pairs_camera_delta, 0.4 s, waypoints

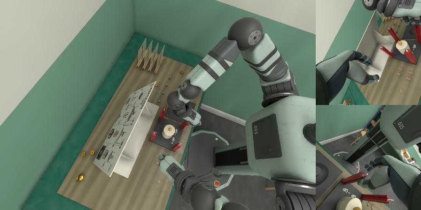R 149 70 743, -7 34 94, 92 39 -7, 37, tips 13 14 105, 20 64 105, 5 64 106, -8 34 55. L 38 213 556, -9 38 92, 68 70 -22, 39, tips 13 -14 104, 20 -66 105, 6 -66 105, -8 -34 55. Base. Camera 880, 8 -38 -92

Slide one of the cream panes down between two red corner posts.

R: position x=+5 y=-18 z=-43 rotation rx=+0.5 ry=-0.1 rz=+0.1 grip=+1 thumb thumb_x=+0 thumb_y=+0 thumb_z=+0 index index_x=+0 index_y=+0 index_z=+0 middle middle_x=+0 middle_y=+0 middle_z=+0 ring ring_x=+0 ring_y=+0 ring_z=+0 | L: position x=+0 y=+0 z=+0 rotation rx=-0.2 ry=-0.1 rz=-0.1 grip=+1 thumb thumb_x=+0 thumb_y=+0 thumb_z=+0 index index_x=+0 index_y=+0 index_z=+0 middle middle_x=+0 middle_y=+0 middle_z=+0 ring ring_x=+0 ring_y=+0 ring_z=+0 | base forward=+0 left=+0 turn_left=+0.0
